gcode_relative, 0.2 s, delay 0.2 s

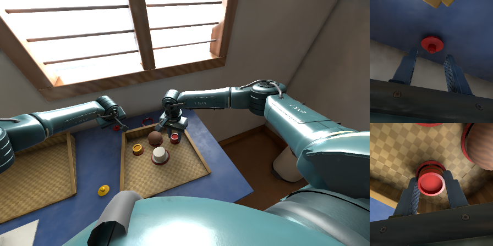R 502 -135 33, -1 1 -100, 68 73 0, 37. L 678 124 44, 48 14 -86, -31 95 -1, 42. Base. Camera 105 -30 537, 65 -26 -71, -37 -93 0

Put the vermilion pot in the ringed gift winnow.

T1 G91 G1 X0.1 Y0.0 Z-1.3 A0.0 B0.0 C-0.3 S50.6
T2 G91 G1 X1.5 Y-0.5 Z-2.7 A0.0 B0.0 C0.0 S0.0
